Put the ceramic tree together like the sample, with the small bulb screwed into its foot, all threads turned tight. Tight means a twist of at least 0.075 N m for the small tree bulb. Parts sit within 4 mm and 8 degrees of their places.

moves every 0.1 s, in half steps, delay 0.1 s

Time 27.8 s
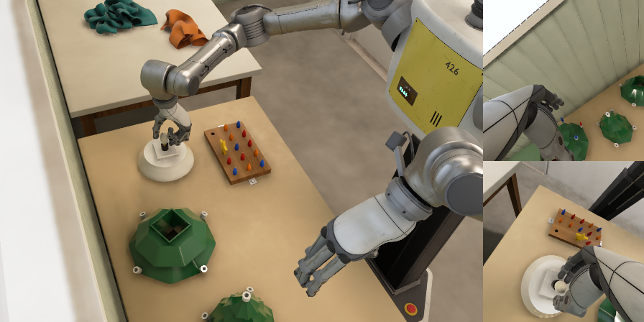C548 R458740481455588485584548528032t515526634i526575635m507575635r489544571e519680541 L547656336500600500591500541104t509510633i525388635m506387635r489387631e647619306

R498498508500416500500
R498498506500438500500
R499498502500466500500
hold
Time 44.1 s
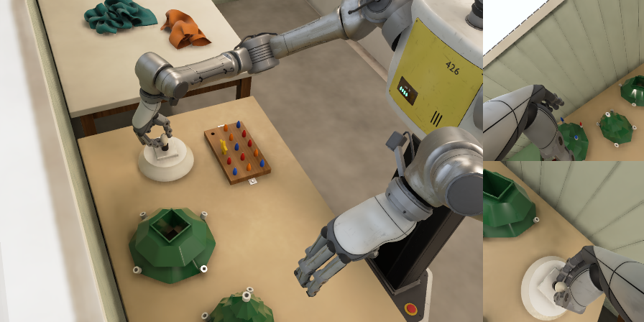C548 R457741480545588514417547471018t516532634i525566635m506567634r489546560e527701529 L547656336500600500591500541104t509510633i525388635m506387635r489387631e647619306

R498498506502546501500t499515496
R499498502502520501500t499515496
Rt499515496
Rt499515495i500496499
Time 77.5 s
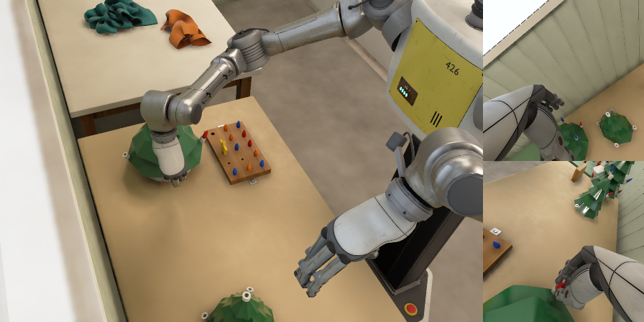C548 R469746451489592536532538413005t517539634i526561635m506559635r489546561e518690521 L547656336500600500591500541104t509510633i525388635m506387635r489387631e647619306

R501500502499504502500t500499500i500501500m500501500r500500501
Ri500501500r500500501
Ri500502500m500502500
Rt500499500
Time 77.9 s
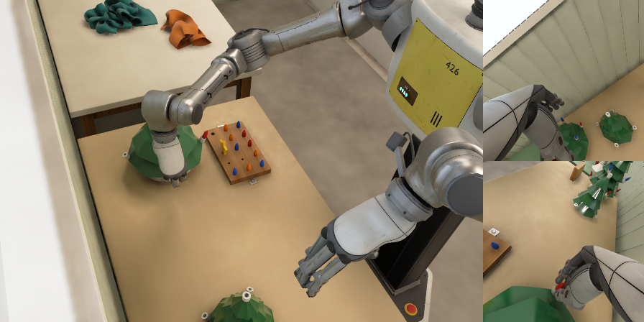C548 R469746451489592536530538413008t516537634i526562636m506560635r489546562e518690522 L547656336500600500591500541104t509510633i525388635m506387635r489387631e647619306

R501498502t500497500i500503500m500504500
R502490499t499493500i500507500m500509500r500499503
R505480495t499491500i500509500m500511500r500499505
R514464495498498499500t499494500r500499506
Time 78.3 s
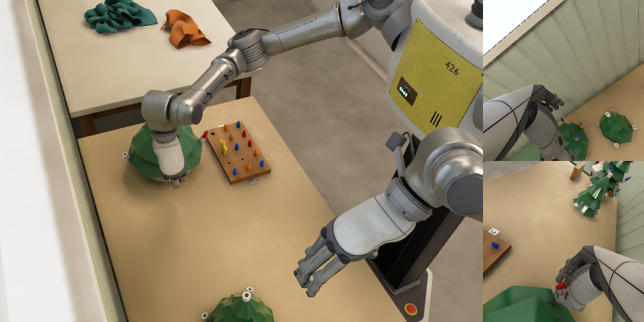C548 R469745451489592536530538413017t516533634i526567636m506566635r489545563e517689522 L547656336500600500591500541104t509510633i525388635m506387635r489387631e647619306

R525448498497496497500r500499505
R542444519493494496500r500499504
R558450546489490495500r500499503
R569466570487488493500
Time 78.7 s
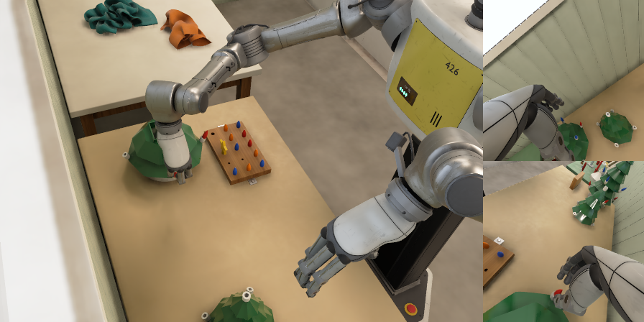C548 R475735452489594532534534412028t515529634i526573636m507572635r489544570e519688531 L547657336500600500591500541104t509510633i525388635m506387635r489387631e647619306

R570482580488488491500e538510591
R569494586488488491500
R568502588488488491500
R568508590488488491500
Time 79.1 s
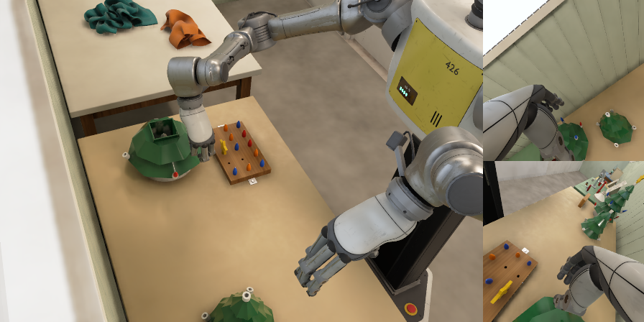C548 R489732468490597523543525413028t515529634i526573636m507572635r489544571e528689552 L547656336500600500591500541104t509510633i525388635m506387635r489387631e647619306

R566514589488488491500
R564520589487486493500
R562526588487486493500
R562534586488488491500
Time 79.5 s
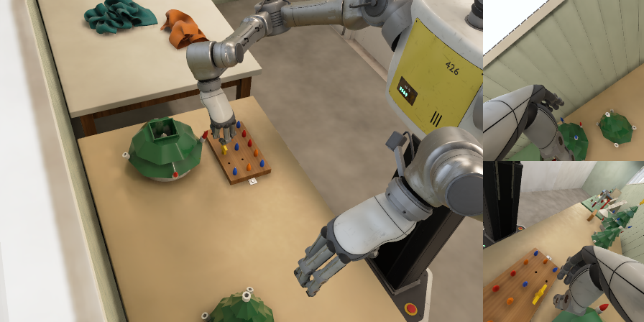C548 R503735485493599513552514416028t515529634i526573636m507572635r489544571e542687571 L547656336500600500591500541104t509510633i525388635m506387635r489387631e647619306

R559540584488488491500
R553546574487488493500e565498550
R544550563489490493500e557506535
R530542543493492494500
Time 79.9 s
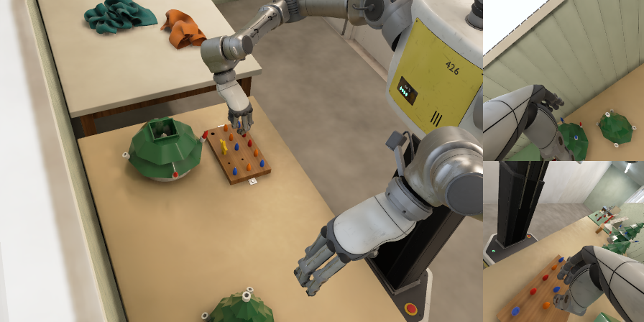C548 R514744501498600503560504420028t515529634i526573636m507572635r489544571e557685583 L547656336500600500591500541104t509510633i525388635m506387635r489387631e647619306

R519528523497494497500
R508512508498498499500
R503504503
hold
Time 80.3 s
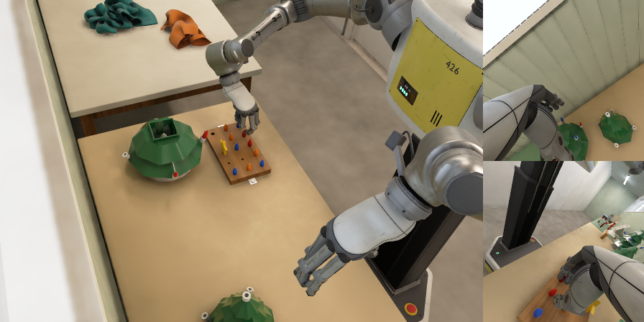C548 R517749506500600500562500422028t515529634i526573636m507572635r489544571e560686584 L547656336500600500591500541104t509510633i525388635m506387635r489387631e647619306

hold
R502508501t500501500i500497500m500499500
R501520502501498498500t501504500i500494500m500495500
R501530502
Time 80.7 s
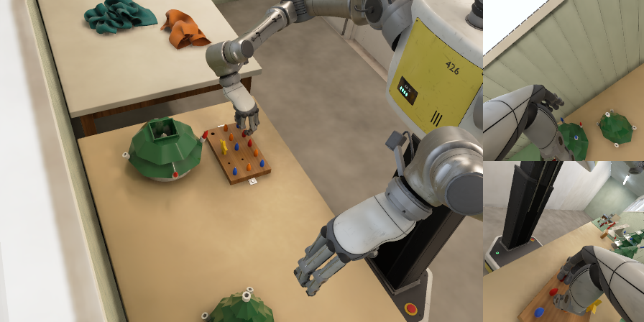C548 R517751506500600500563500422025t515530634i526570636m506571635r489544571e560687584 L547656336500600500591500541104t509510633i525388635m506387635r489387631e647619306

R502532501t501504500i499494500m500495500
R502524501t501503500i499494500m500495500
R502514501t500503500i500494500m500495500
R502506501t501503500i500494499m500495500
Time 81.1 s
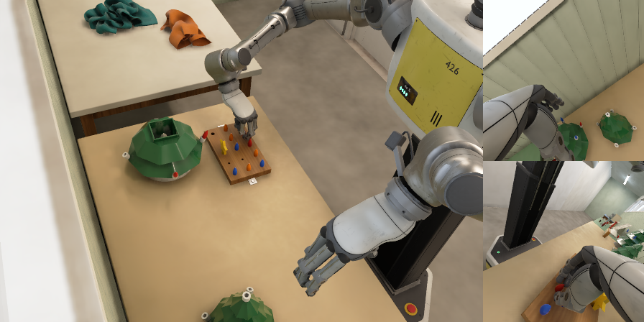C548 R517757506501600500563500422013t516534634i525563636m506564635r489544571e560690582 L547656336500600500591500541104t509510633i525388635m506387635r489387631e647619306

Rt501504500i500494499m500495500
Ri500494500m500495500
Rt500499500i500501500m500495500
Ri500501500m500497500
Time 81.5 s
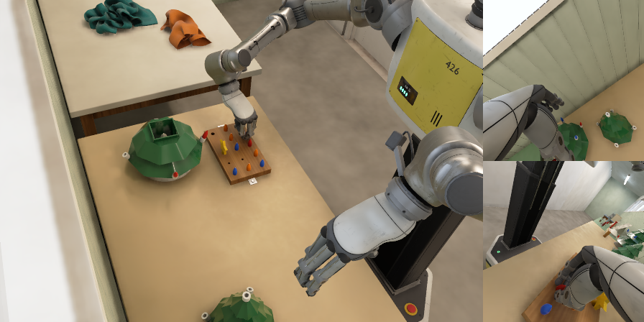C548 R517757506501600500563500422007t516536634i526558636m507559636r489544571e560690582 L547656336500600500591500541104t509510633i525388635m506387635r489387631e647619306

Rt500505499i499497499m500499499
R502492501t501509498i499495499m500499498r500500497
R499480502t501506499i499496499
R495460503500504500500m500497499r500500497
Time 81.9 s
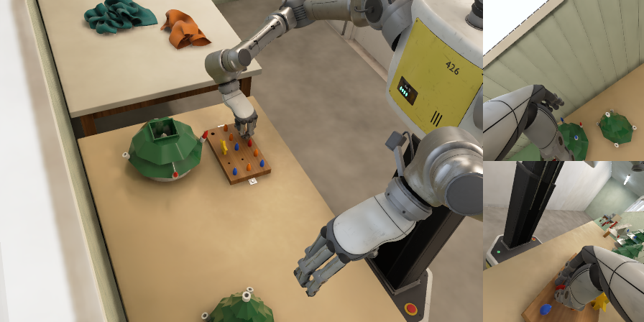C548 R517755506500600500563500422006t516537634i526558636m507559635r489544569e560689582 L547656336500600500591500541104t509510633i525388635m506387635r489387631e647619306

R485444502499508498500t500505499i499496499m500496499r500500497
R463436507493516494500t500506499r500500497
R439436511490524491500t500507498i499495498r500500497
R420442514488530489500t500508498m500497498r500501497
